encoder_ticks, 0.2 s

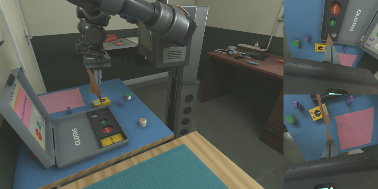R joints 112 15 -109 118 -63 7 -89, 457 -77 1000, 8 12 -99, 98 19 10, 2. L joints 115 19 -110 132 -69 4 122, 412 142 997, 11 2 -99, 97 20 11, 3. Torso joints 741. Base. Camera 399 891 1329, -23 -84 -49, -96 26 0
3322,2224,808,3390,1329,2126,1032,2,3353,2259,791,3548,1267,2096,3438,3,741,0,0,2048

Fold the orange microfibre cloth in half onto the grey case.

3304,2146,821,3298,1347,2114,1032,0,3373,2355,738,3558,1263,2062,3346,4,741,0,0,2048
